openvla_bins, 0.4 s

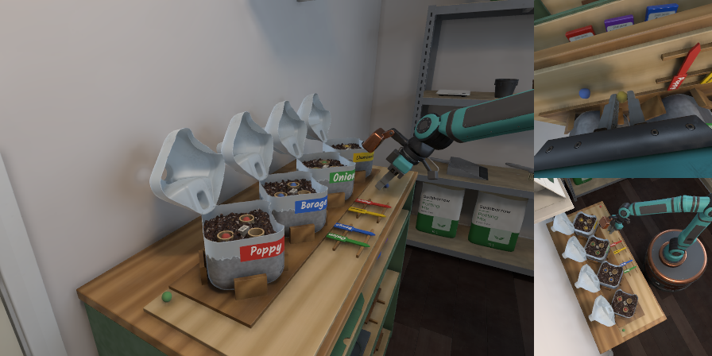R 362 20 1020, -47 67 58, -52 32 -79, 17. Camera 436, -2 -93 -36

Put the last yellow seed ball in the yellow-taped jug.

118 60 139 128 128 128 34
